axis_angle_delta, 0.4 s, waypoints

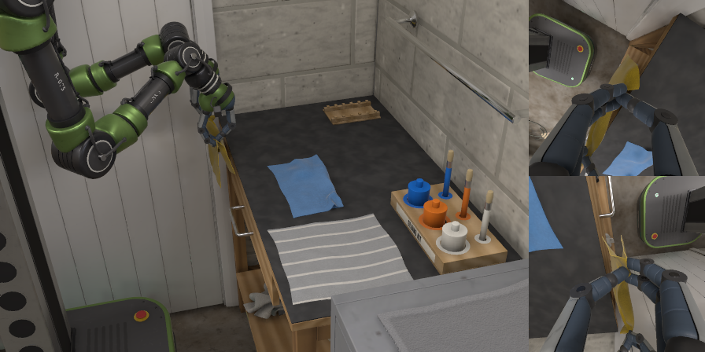R 446 53 890, 0 0 -100, -100 4 0, 0, tips 0 7 140, 12 19 144, -12 17 145. L 434 218 892, -2 0 -100, 94 34 -2, 0, tips 0 7 141, 12 5 144, -12 -1 141. Base. Camera 279 -1359 1649, 16 83 -53, 97 -22 -5

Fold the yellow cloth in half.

right position: 0.0 0.0 0.0; thumb: 0.0 1.6 -1.1; index: 0.0 -1.4 -0.5; middle: 0.0 -1.9 -0.7
left position: 0.0 0.0 0.0; thumb: 0.0 -1.6 -0.9; index: 0.0 1.6 -1.0; middle: 0.0 0.7 -0.4
base: 0.0 0.0 0.0
